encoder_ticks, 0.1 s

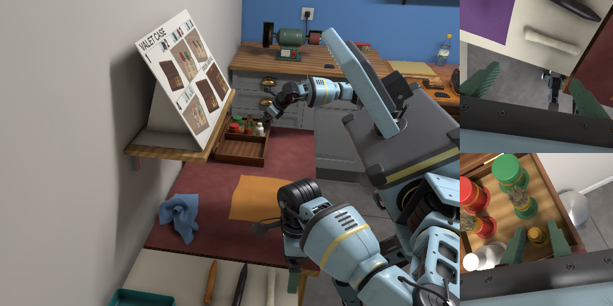R joints 138 102 -106 111 -114 57 -145, 468 -607 51, 57 -21 -79, -34 -94 0, 36. L joints 137 69 -86 123 103 -101 56, 417 322 130, -1 1 -100, 0 -100 -1, 110. Torso joints 305. Base. Camera 536 939 818, 4 -85 -52, -100 -6 2
3616,3211,846,3311,751,2701,402,36,3604,2831,1067,3448,3219,895,2681,110,305,0,0,2048

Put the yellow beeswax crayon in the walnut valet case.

3616,3211,846,3311,751,2702,402,42,3603,2831,1067,3448,3219,895,2681,110,305,0,0,2048
